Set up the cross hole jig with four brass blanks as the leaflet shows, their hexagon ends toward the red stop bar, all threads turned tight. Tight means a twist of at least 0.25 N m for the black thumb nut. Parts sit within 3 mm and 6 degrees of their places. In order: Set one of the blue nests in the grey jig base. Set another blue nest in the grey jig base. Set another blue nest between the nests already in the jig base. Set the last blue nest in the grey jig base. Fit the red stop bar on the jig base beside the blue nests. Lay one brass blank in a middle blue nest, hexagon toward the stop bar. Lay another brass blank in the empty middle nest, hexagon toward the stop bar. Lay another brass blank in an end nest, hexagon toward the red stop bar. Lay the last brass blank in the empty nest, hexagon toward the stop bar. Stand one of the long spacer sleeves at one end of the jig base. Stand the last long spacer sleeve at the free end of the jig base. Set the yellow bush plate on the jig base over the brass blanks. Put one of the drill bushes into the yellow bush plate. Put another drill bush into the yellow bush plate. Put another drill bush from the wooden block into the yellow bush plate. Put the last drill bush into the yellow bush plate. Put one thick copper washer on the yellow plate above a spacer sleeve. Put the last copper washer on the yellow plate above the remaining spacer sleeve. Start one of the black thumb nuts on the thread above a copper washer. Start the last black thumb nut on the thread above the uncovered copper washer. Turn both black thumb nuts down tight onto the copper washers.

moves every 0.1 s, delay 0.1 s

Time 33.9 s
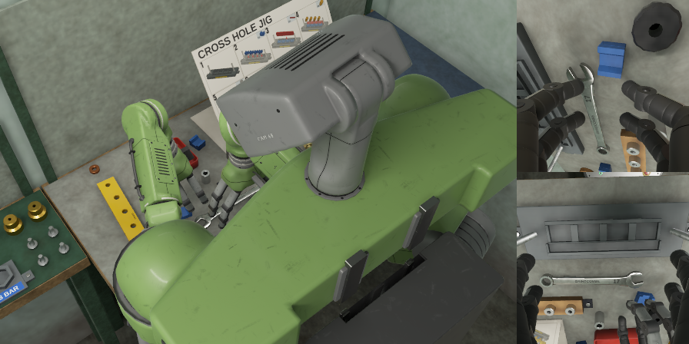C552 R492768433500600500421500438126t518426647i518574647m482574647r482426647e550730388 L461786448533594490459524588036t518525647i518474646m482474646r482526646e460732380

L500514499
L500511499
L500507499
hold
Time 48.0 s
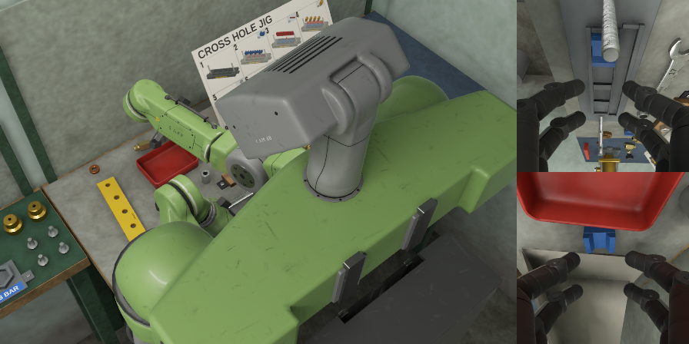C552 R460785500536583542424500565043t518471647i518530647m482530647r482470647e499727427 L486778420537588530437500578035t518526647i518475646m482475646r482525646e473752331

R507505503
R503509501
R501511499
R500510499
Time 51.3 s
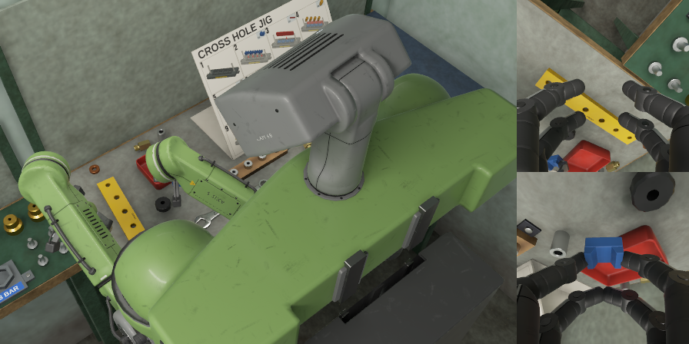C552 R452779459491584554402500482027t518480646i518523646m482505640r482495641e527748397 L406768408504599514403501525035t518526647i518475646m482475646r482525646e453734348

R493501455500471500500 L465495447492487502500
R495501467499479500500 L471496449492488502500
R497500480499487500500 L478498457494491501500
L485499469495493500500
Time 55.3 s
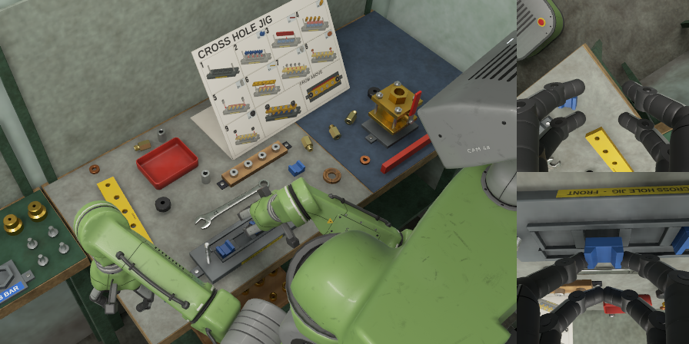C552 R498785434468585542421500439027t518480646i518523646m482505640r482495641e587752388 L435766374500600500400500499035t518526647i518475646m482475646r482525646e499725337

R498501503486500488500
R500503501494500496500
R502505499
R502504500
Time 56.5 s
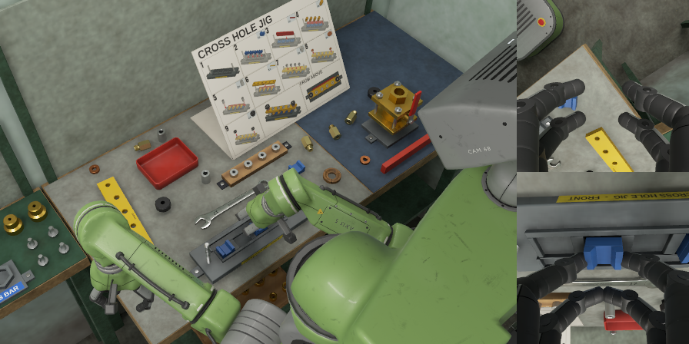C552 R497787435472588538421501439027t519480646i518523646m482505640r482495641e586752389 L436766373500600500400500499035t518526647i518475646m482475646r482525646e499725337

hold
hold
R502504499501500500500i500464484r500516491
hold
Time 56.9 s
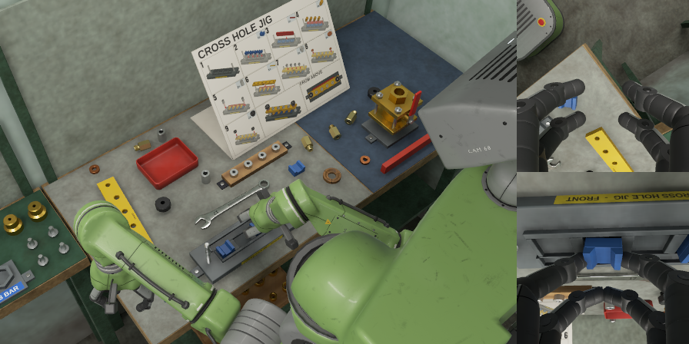C552 R497787434467584543421500439027t518479647i518523645m482505640r482495641e590753387 L435766374500600500400500499035t518526647i518475646m482475646r482525646e499725337

hold
R501498499
R500494500
R500492500
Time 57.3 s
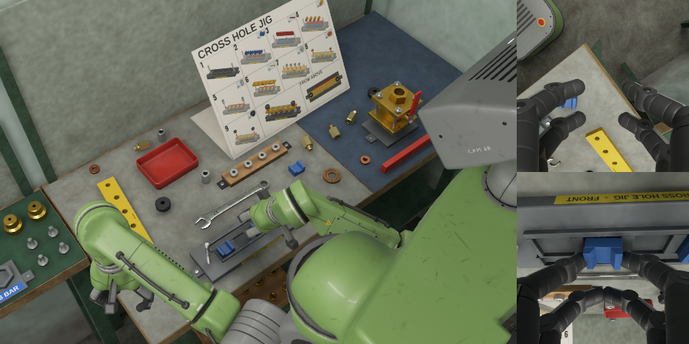C552 R498787434467584543421500439027t518479647i518523646m482505640r482495640e590753387 L435766374500600500400500499035t518526647i518475646m482475646r482525646e499726337

R501492500
hold
R502497499
hold
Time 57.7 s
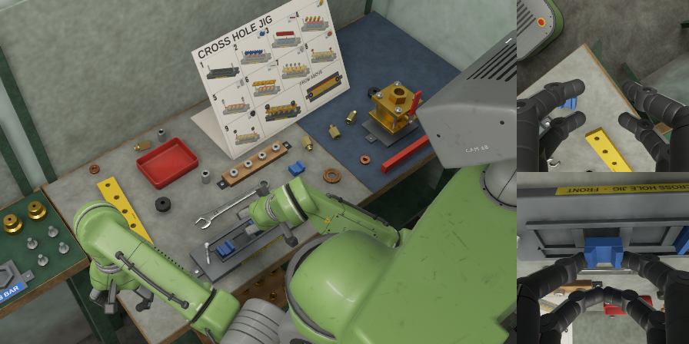C552 R497784435468584543421501439028t518480647i518523646m482505640r482495640e589753387 L435766374500600500400500499035t518526647i518475646m482475646r482525646e499725337

hold
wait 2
R501500500
hold
hold
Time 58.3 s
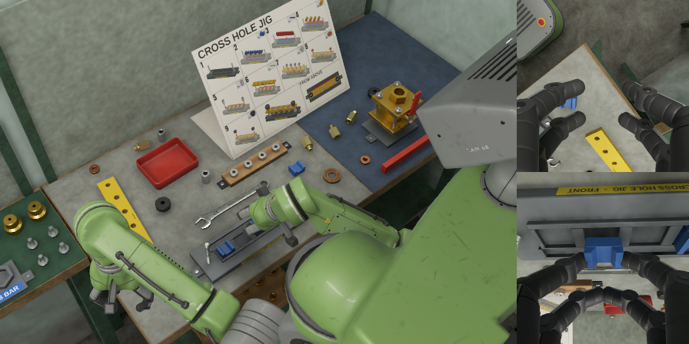C552 R497784434468584543421501439028t518480647i518523646m482505640r482495640e589753387 L435766374500600500400500499035t518526647i518475646m482475646r482525646e499725337

hold
R501501502489500491500
R500502504480500483500
R499501503484500488500
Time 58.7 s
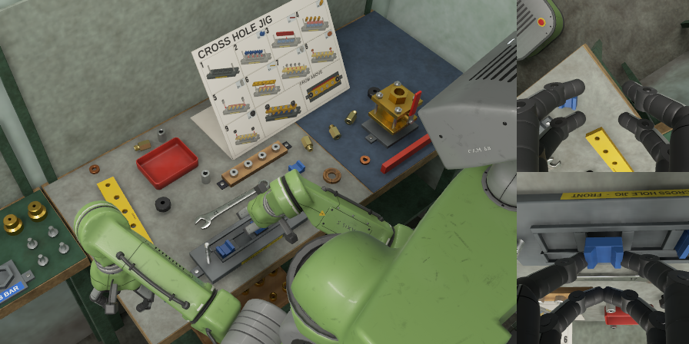C552 R498785435475590535421501439028t518480647i518523646m482505640r482495640e586752389 L436766373500600500400500499035t518526647i518475646m482475646r482525646e499725337

R500502501493500495500
R501504499
R502504499
R501503501
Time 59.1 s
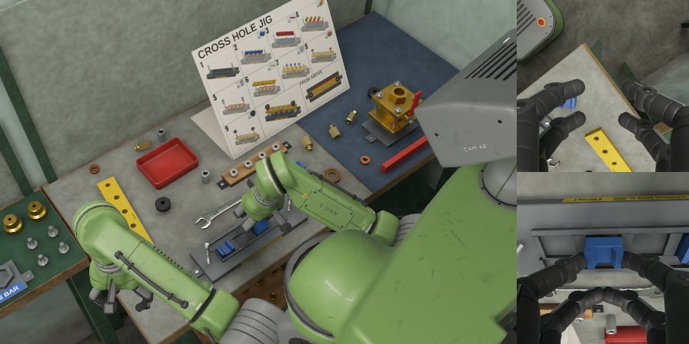C552 R497787435483595525421502439028t518480647i518523646m482505640r482495640e578748393 L435766374500600500400500499035t518526647i518475646m482475646r482525646e499725337

R499502503501500501500
R499501502504500503500
R501501499507500506500
R504500497509500508500
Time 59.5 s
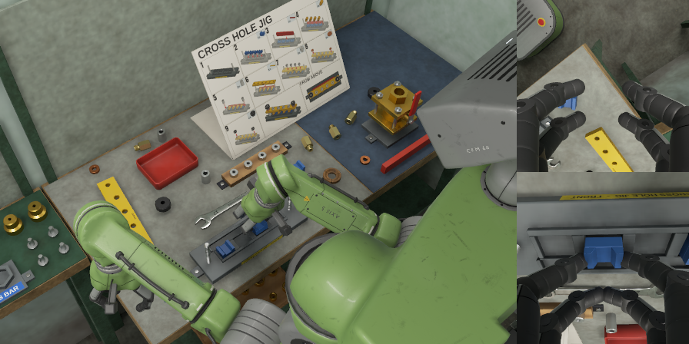C552 R497788436479593530421501439027t519480647i518523646m482505640r482495640e580750391 L435766374500600500400500499035t518526647i518475646m482475646r482525646e499725337

R504500496509500507500
R504501497508500506500
R503501497506500505500
R502501498504500503500
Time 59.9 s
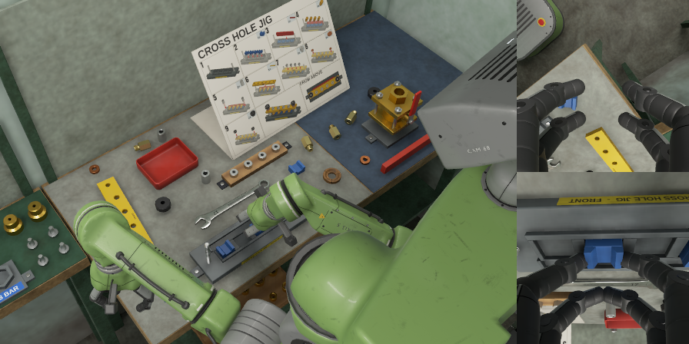C552 R498788435470586541421501439027t518480647i518523646m482505640r482495640e588753388 L435766374500600500400500499035t518526647i518475646m482475646r482525646e499725337

R502501499
hold
hold
Rt500514495i500480494m500491496r500508496 L490500494500498500500
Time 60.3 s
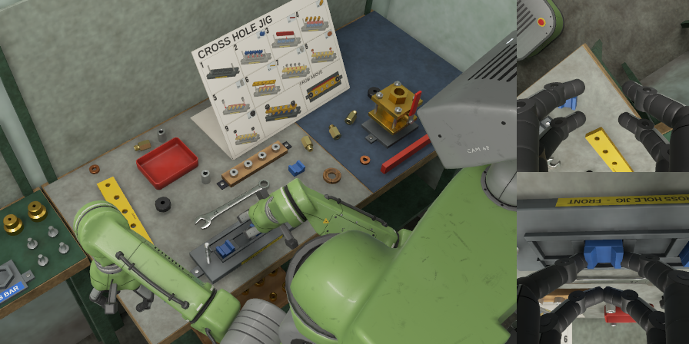C552 R498788435469585542421501439027t518480647i518523646m482505640r482495640e589753387 L435766374500600500400500499035t518526647i518475646m482475646r482525646e499725337

R501500500t500501500i500499500m500499500r500501500 L478500487500495500500
Rt500499500i500501500m500501500r500499500 L464499479500491500500
Rt500499500i500501500m500501500r500499500 L454499473500489501500
R501500499t500499500i500502500m500502500r500498500 L452499471500489501500
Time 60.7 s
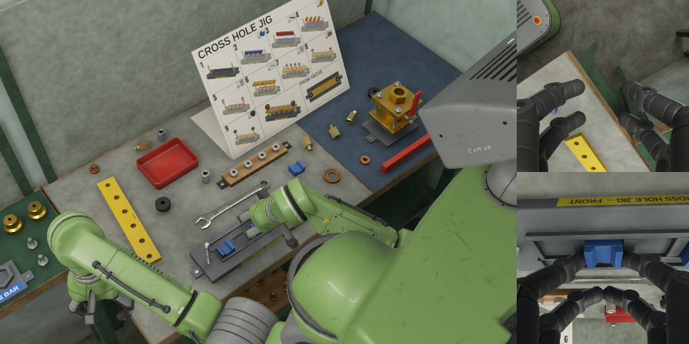C552 R498788435469586542421501439031t519477647i518525646m482507641r482493641e589753387 L424766367501600500401501490035t518526647i518475646m482474646r482525646e493725337

R501499499t500498499i500503500m500502500r500498500 L457499473500489501500
R501494500t500492499i500510500m500515503r500485503 L469498480500492501500
R501486501t500491499i500511500m500518504r500482504 L480498486500495501500
R502479501t500495500i500506500m500517504r500483504 L491498493500497501500
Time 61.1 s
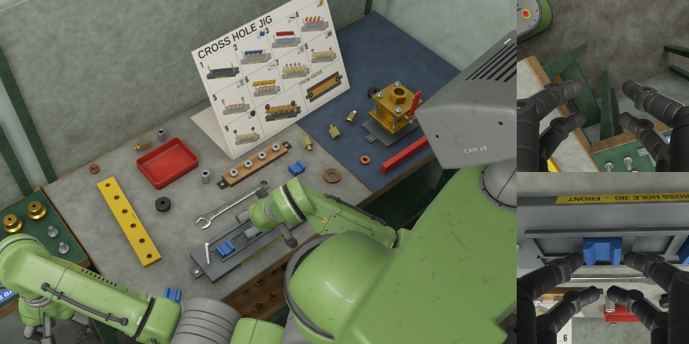C552 R497785435470586542421502439046t518470646i518532646m482519644r482481644e588753388 L406766357501600500403501476035t518526647i518475646m482474646r482525646e478722336

R499476499500499500500i500499500m500510502r500490502
R486479497499495500500t500501500i500496500m500506501r500494501
R469483494498491499500t500501500m500503501r500497501
R456483489497486498500
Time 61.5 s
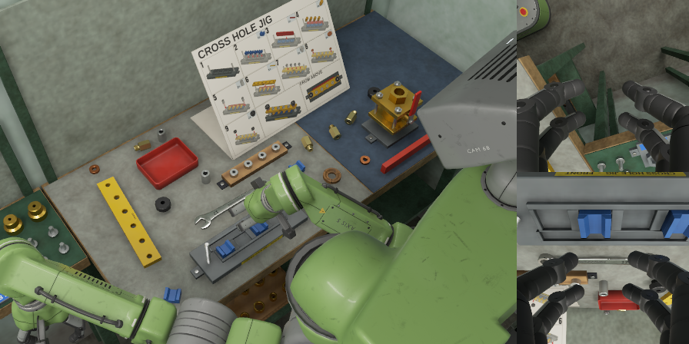C552 R493777434468586539424501435047t518469646i518532646m482528646r482471646e585751389 L405766356500600500403500475035t518526647i518475646m482474646r482525646e477722336

R448482484497483497500
R447484477497481497500
R451490471497480497500
R456503466497479497500
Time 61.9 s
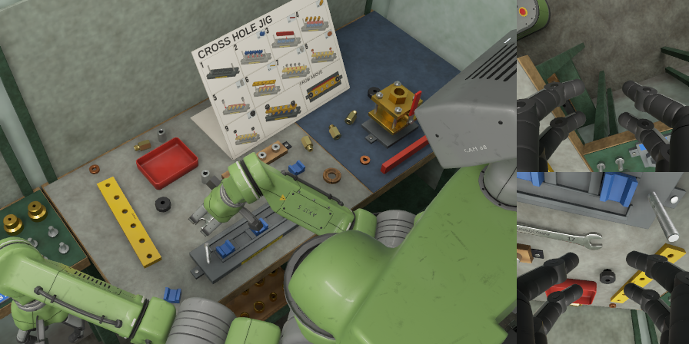C552 R468771424464590525446502416045t518470646i518531646m482530647r482470647e562742393 L405766356500600500403500475035t518526647i518475646m482474646r482525646e477722336

R461515461497479496500
R466522457497480496500
R470523454498481497500
R476522454498483497500
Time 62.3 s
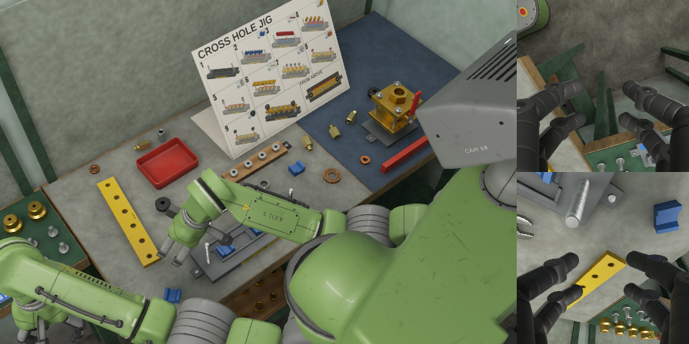C552 R453778409464593513469501405045t518470646i518531646m482530647r482470647e552738391 L405766356500600500403500475035t518526647i518475646m482474646r482525646e477722336

R483519458498486498500
R490514468499489499500
R495509478499493499500
R499504489
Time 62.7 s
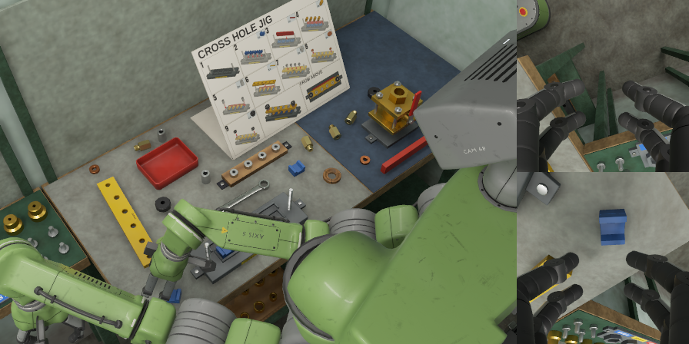C552 R446785393466594505488501401045t518470646i518531646m482530647r482470647e545734387 L405766356500600500403500475035t518526647i518475646m482474646r482525646e477722336

hold
hold
hold
hold
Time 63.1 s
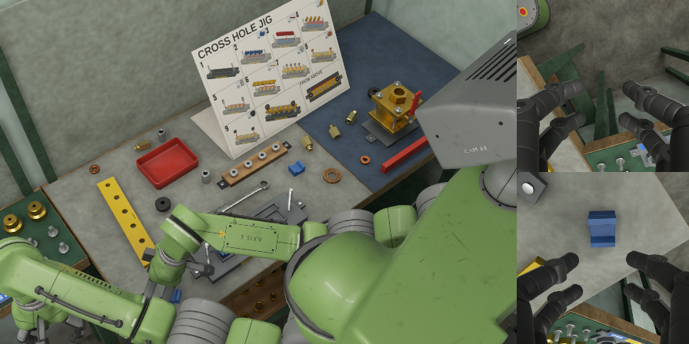C552 R445786391466594504489500401045t518470646i518531646m482530647r482470647e544733386 L405766356500600500403500475035t518526647i518475646m482474646r482525646e477722336

hold
L502498500
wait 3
R501505500500499500500t500504500i500496500m500497500r500503500
R501510499t500506499i500491499m500491498r500509498
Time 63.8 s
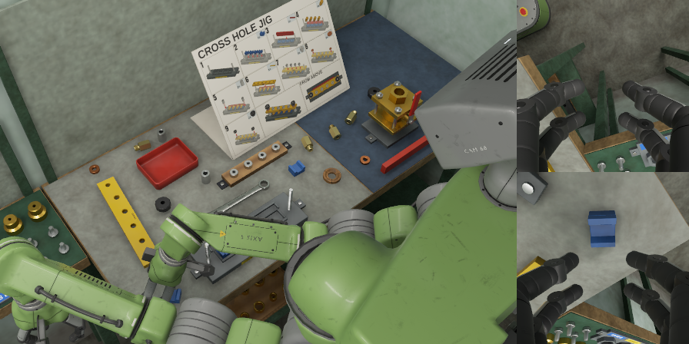C552 R445786391466594504489500401045t518470646i518531646m482530647r482470647e544734386 L405766357500600500403500475035t518526647i518475646m482474646r482525646e477722336

R502512499t500501500i500499500m500498500r500502500
R502512499500500501500t500504499i500495499m500494499r500506499
R502509499t500500501i500501501m500502501r500498501
R502506500
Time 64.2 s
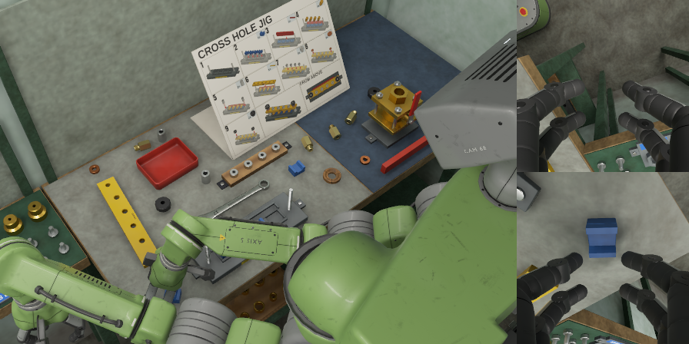C552 R445792391466594503490500401034t518475646i518525646m482524646r482476646e544735386 L405766357500600500403500475035t518526647i518475646m482474646r482525646e477722336

R502502500
Rt500499500
hold
hold
hold
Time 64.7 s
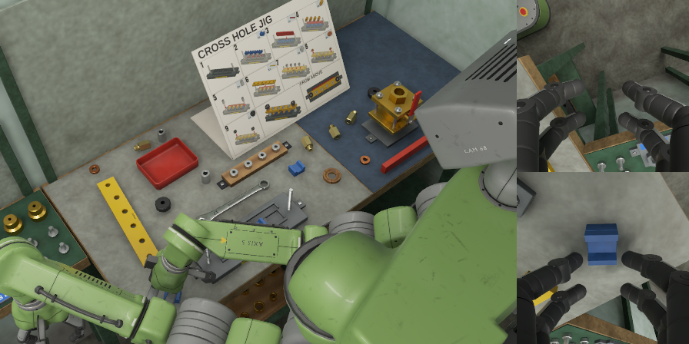C552 R446793391466594503490500400037t518473647i518526647m482526647r482474647e545735386 L405766357500600500403500475035t518526647i518475646m482474646r482525646e477722336

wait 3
Rt500506500i500494500m500494500r500506500
Rt500511500i500488500m500489500r500511500
Rt500512500i500487500m500488500r500512500
Rt500503499i500495499m500496499r500504499
R502499500t500510495i500483493m500486494r500513494
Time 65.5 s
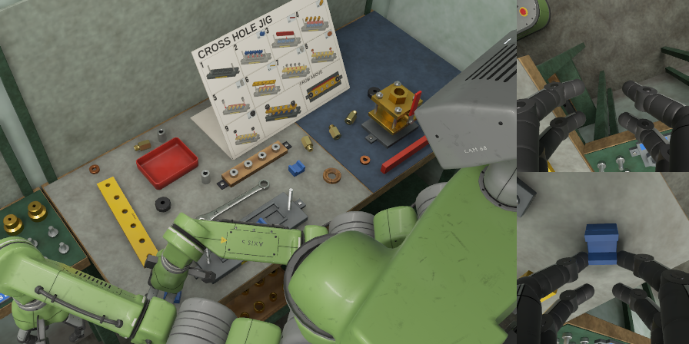C552 R446793391466594503490500400023t519480648i518520648m482515647r482485647e545735386 L405766357500600500403500475035t518526647i518475646m482474646r482525646e477722336

Rt500520490i500471484m500476487r500524487
Rt500524488i500466481m500473484r500527484
Ri500468482m500482489r500519489
R502495500t500526488i500466482m500480489r500520489
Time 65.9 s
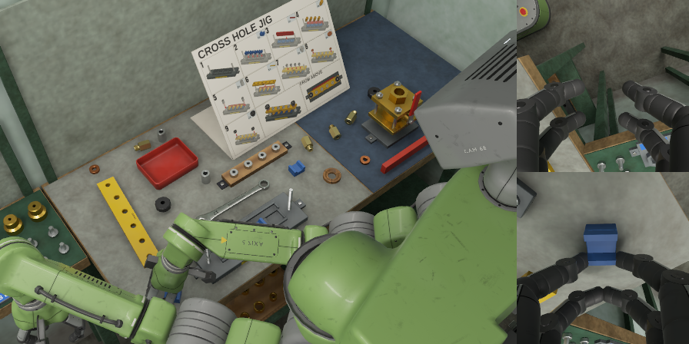C552 R446793391466594503490500400021t519481646i518518646m482505641r482495641e545735386 L405766357500600500403500475035t518526647i518475646m482474646r482525646e477722336

R501488500
R501481500
R501476500
R507470504500497500500
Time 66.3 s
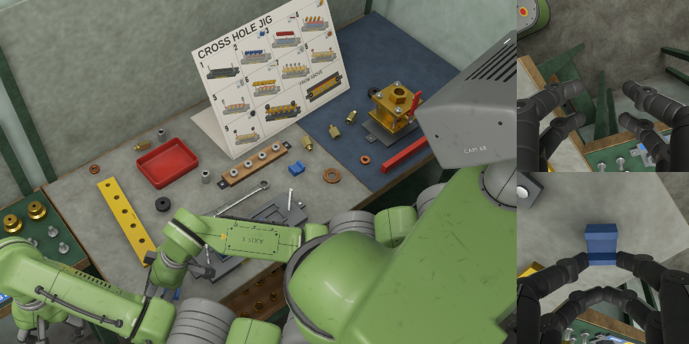C552 R446787391466594503490500400020t519482646i518518646m482505641r482495641e545735386 L405766357500600500403500475035t518526647i518475646m482474646r482525646e477722336

R517465512500491500500
R527459519500486500500
R534452525500482500500
R540455531500478500500
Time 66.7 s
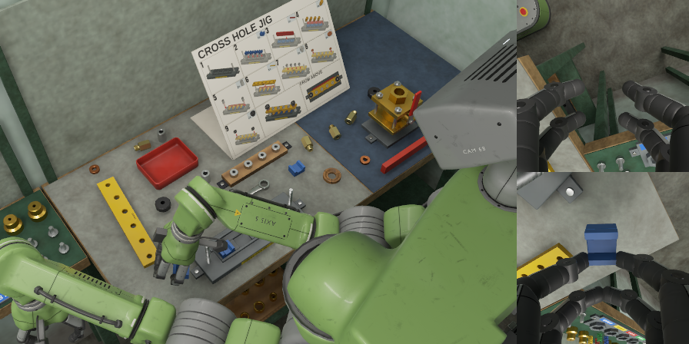C552 R453772396465594498505500400020t519482646i518518646m482505641r482495641e549735389 L405766357500600500403500475035t518526647i518475646m482474646r482525646e477722336

R546468535501474499500
R548491537501472499500
R547517536500473499500
R541537531500477499500
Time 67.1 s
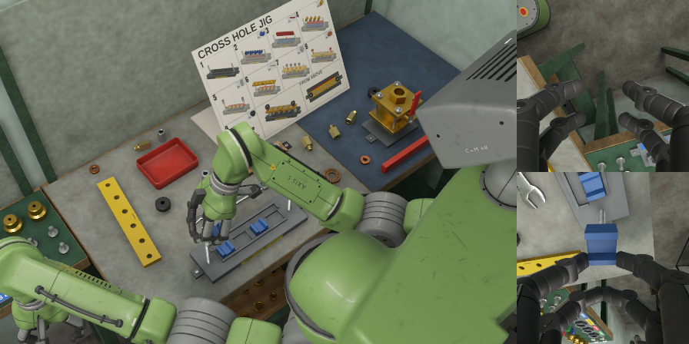C552 R472762411467594486541501409020t519482646i518518646m482505641r482495641e558735396 L405766357500600500403500475035t518526647i518475646m482474646r482525646e477722336

R532547523500483499500
R521545515500489499500
R512534508500494499500
R506520503
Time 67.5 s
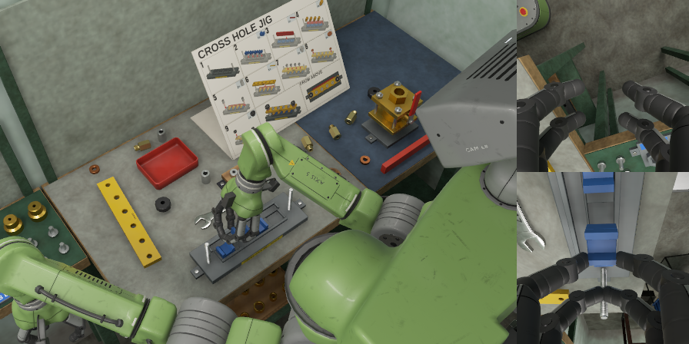C552 R484781419472594479561500421020t519482646i518518646m482505641r482495641e568741400 L405766357500600500403500475035t518526647i518475646m482474646r482525646e477722336

R503508501
hold
hold
R502499501498500504500 L502499500
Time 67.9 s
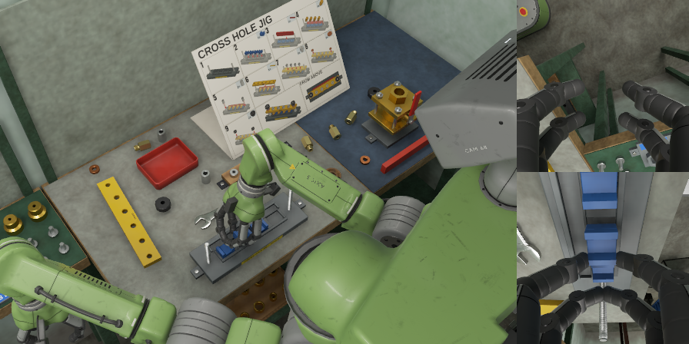C552 R485785420473594479562500421020t519482646i518518646m482505641r482495641e569743399 L405766356500600500403500475035t518526647i518475646m482474646r482525646e477722336

R502499501495500508500
R503502500
R502504501498500502500
R503504501
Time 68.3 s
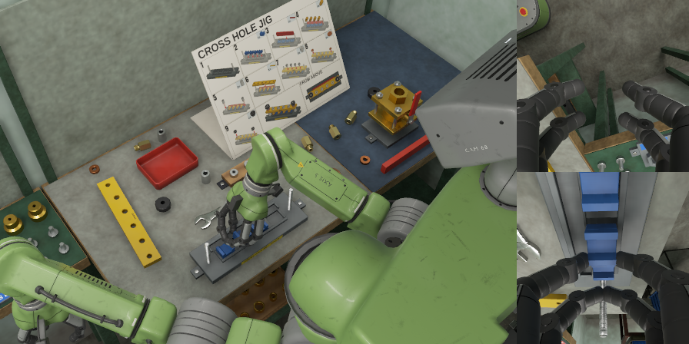C552 R485786420466591474562500421020t519482646i518518646m482505641r482495641e572745400 L405766357500600500403500475035t518526647i518475646m482474646r482525646e477722336

R504503502
R504502501
R502502500
R501504499
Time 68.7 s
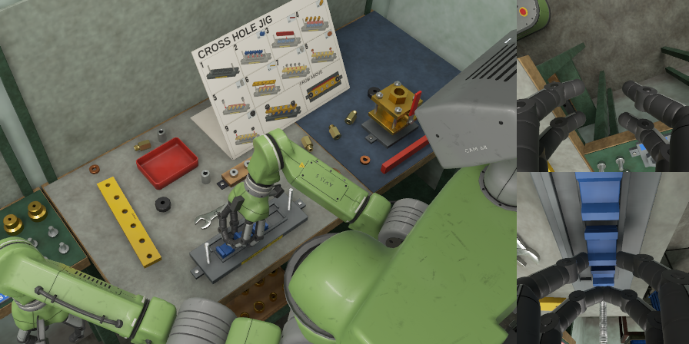C552 R485787420466590474562500421020t518482646i518518646m482505641r482495641e573745400 L405766356500600500403500475035t518526647i518475646m482474646r482525646e477722336

R500504499
R500502499
hold
hold
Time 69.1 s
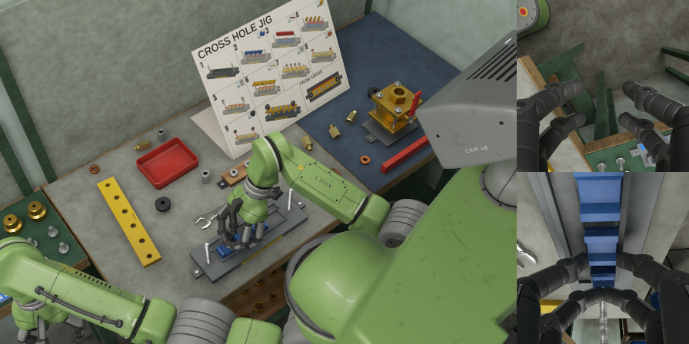C552 R485788420466590474562500421020t518482646i518518646m482505641r482495641e573745400 L405766357500600500403500475035t518526647i518475646m482474646r482525646e477722336

Rt500513495i500481493m500489495r500511495
Rt500501500i500499500m500499500r500501500
Rt500499500i500501500m500501500r500499500
Rt500499500i500501500m500501500r500499500
Rt500499499i500502499m500501499r500499499
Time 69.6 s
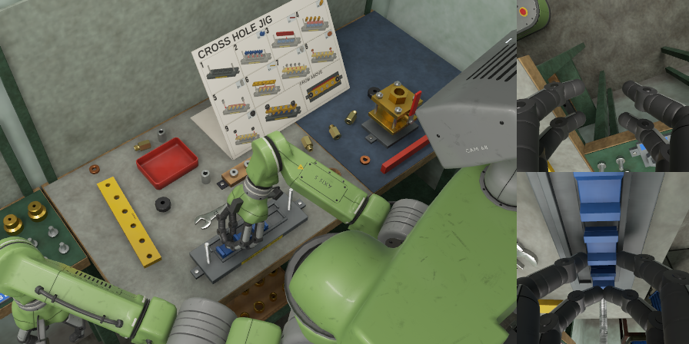C552 R485788420466591474562500421024t518479647i518520647m482507642r482493642e573745400 L405766357500600500403500475035t518526647i518475646m482474646r482525646e477722336

R501498500t500498500i500502500m500502500r500498500
R501488500t500493500i500507500m500513502r500488502
R501479503m500515503r500485503
R501482519501501500500t500497500m500514503r500486503
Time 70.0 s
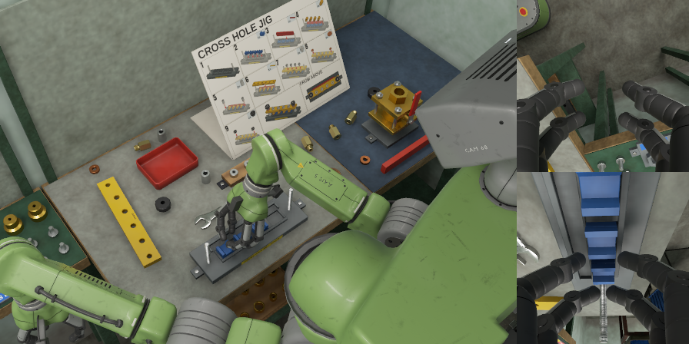C552 R485784420466590474562500421036t518473646i518525646m482517644r482484644e572744400 L405766357500600500403500475035t518526647i518475646m482474646r482525646e477722336

R502491537501501499500m500509502r500491502
R506497552501501498500m500505502r500495502
R512500561501501498500m500503501r500497501
R520501562502501498500
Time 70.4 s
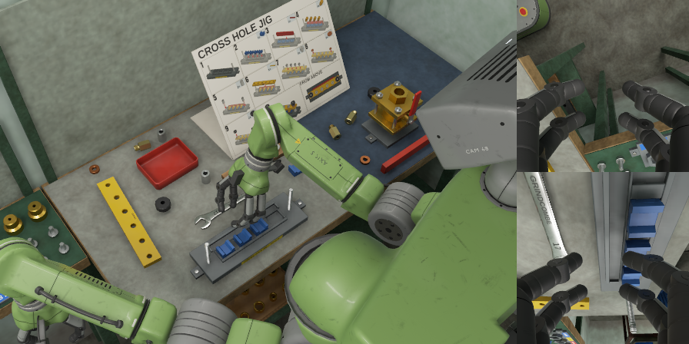C552 R486782437468591475561500420038t518473646i518527646m482525646r482475646e568741407 L405766356500600500403500475035t518526647i518475646m482474646r482525646e477722336

R529501559502501498500e502486526 Le499501500
R538502552502502498500
R544502547503502498500
R547503538
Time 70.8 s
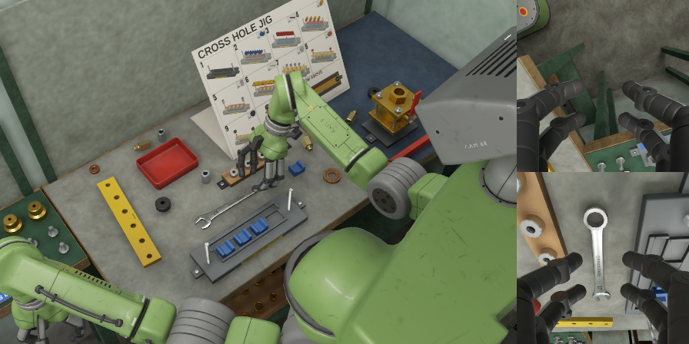C552 R500783462470593478559500419038t518473646i518527646m482526646r482474646e569736418 L405766357500600500403500475035t518526647i518475646m482474646r482525646e477722336

R545504530502501498500
R535506520
R523506511
R512503505
